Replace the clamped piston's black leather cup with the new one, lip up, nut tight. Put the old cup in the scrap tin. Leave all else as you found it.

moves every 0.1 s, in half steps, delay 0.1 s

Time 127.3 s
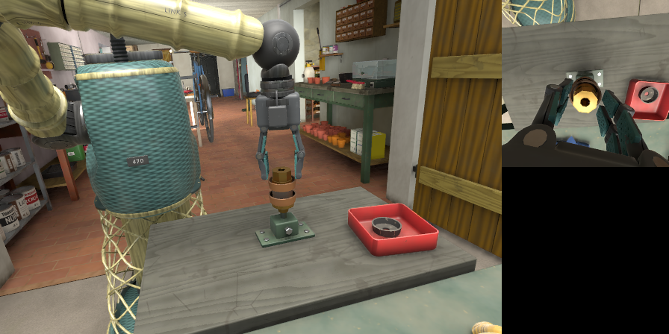C519 R512550393501600500600499497054e396464374

R500500500499390502500e499548470
R500500500502392501500
R500500500502394501500e498544477
R499500502500394500500e500546479
R500500500500394500500e501544480
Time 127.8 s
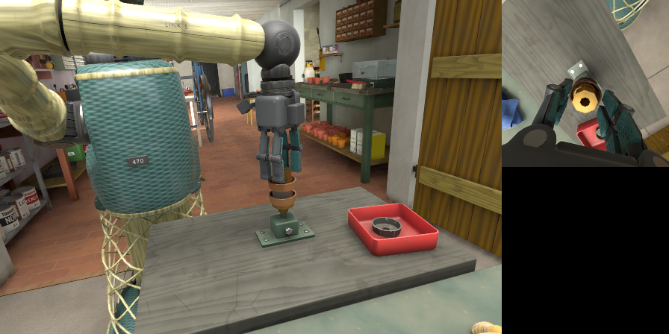C519 R512550393500600500554500584054e395477367

R500500500500396500500e502538483
R500502500500396500500e502536486
R500500500500394500500e503536487
R500500500499394502500e505534488
R502500501500396500500e503532490
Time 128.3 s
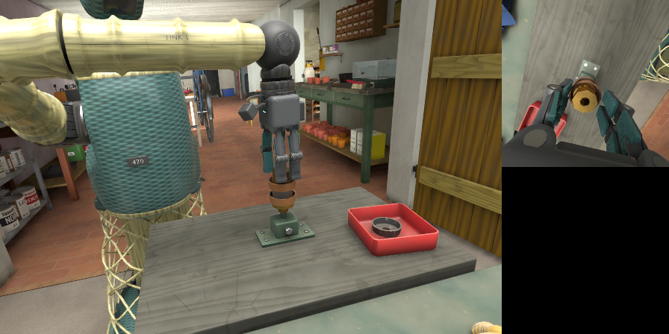C519 R512550393500600500459500591054e396488362

R500500500500396500500e505532491
R500500500500394500500e502532491
R500500500500394500500e504528493
R499502502500396500500e504528493
R500500500500396500500e501526493
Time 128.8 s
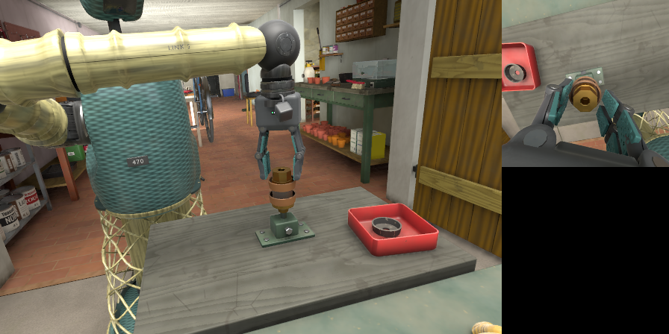C519 R512550393500600500401500516054e396496359

R500500500500412500500e504522495
R500500500499442502500
R499500502500470500500
hold
R500500500500498500500
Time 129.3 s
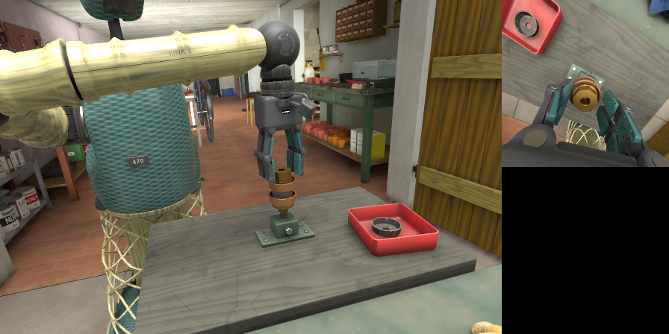C519 R512550393500600500409500459054e397501358

R502500501500500500460
R502500501500500500460
R500500500500500500460
R500500500500500500464
R500500500500508500500
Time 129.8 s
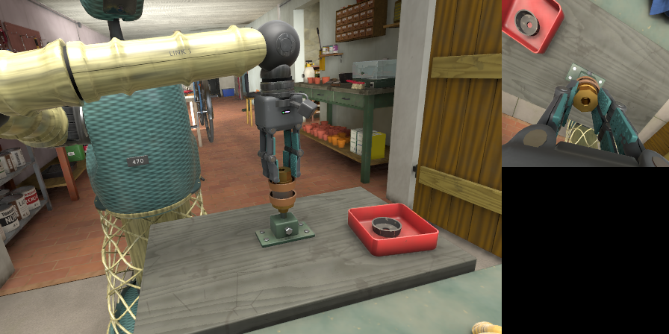C519 R512550393500600500409500459036e397501358

R500500500500546500500e499494502
R500500500500584500500e502486504
R500500500500602500500e498476506
R498500499500606500500e499472507
R498500499500606500500e496470507
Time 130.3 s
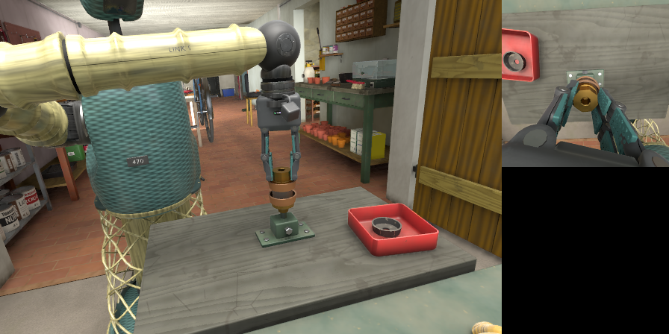C519 R512550393500600500402500520036e397498359

R498500499499604502500e498470509
R497500500499606502500e495468509
R497500500499606502500e498466511
R497500500499606502500e500464513
R497500500499606502500e498462514
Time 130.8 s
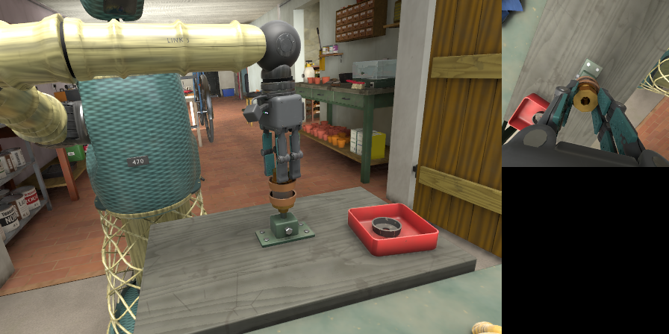C519 R513550393500600500463500593036e396490361

R496500502499606502500e498462514
R497498503499606502500
R497498503499604502500e500458518
R497498503499604502500
R497498503499592502500e502462520
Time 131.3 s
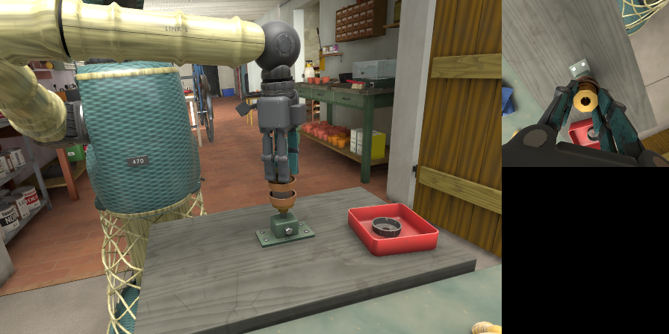C519 R512550393501600500558499582036e395479365

R497498503499558502500
R497498503500534500500
R500498503500538500500e502484510
R500498503500546500500
R500498503500544500500
